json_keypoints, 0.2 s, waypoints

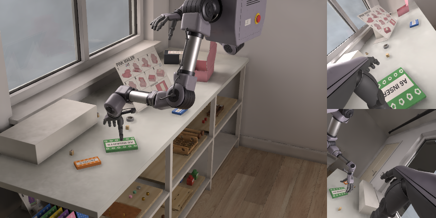R 479 -141 1216, 10 56 -82, 14 81 57, 96, tips 15 -12 123, 26 106 124, 5 107 126, -16 107 121, -40 102 103. L 379 336 849, -5 -5 -100, -77 64 0, 96, tips 15 32 111, 28 -124 112, 5 -124 113, -18 -124 110, -43 -117 91. Base. Camera -882 1695 1793, 54 -74 -41, -80 -60 1
{"right": {"points": [466.4, -209.1, 1314.8, 470.3, -188.1, 1183.2, 486.7, -94.5, 1249.8], "thumb": [14.9, -12.2, 123.0], "index": [25.9, 105.6, 124.4], "middle": [5.0, 106.6, 125.6], "ring": [-16.1, 106.6, 121.4], "little": [-39.7, 102.1, 102.9]}, "left": {"points": [384.4, 342.5, 968.4, 334.0, 373.0, 848.8, 423.3, 298.9, 848.6], "thumb": [15.3, 31.6, 111.2], "index": [28.1, -124.1, 111.8], "middle": [5.0, -124.1, 113.4], "ring": [-17.9, -123.8, 109.8], "little": [-43.1, -117.2, 91.1]}, "base": [0.0, 0.0, 0.000]}

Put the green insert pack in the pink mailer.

{"right": {"points": [466.3, -208.8, 1313.9, 470.2, -187.6, 1182.4, 486.6, -94.3, 1248.8], "thumb": [15.0, -12.3, 123.5], "index": [25.4, 105.8, 124.6], "middle": [5.0, 106.8, 125.5], "ring": [-16.0, 105.9, 121.3], "little": [-40.2, 102.5, 103.6]}, "left": {"points": [381.0, 333.7, 957.3, 331.6, 363.8, 837.3, 420.8, 289.7, 837.9], "thumb": [15.0, 19.7, 119.7], "index": [27.5, -117.0, 116.5], "middle": [5.0, -117.4, 117.8], "ring": [-18.0, -119.9, 113.3], "little": [-42.6, -114.2, 94.1]}, "base": [0.0, 0.4, 0.000]}
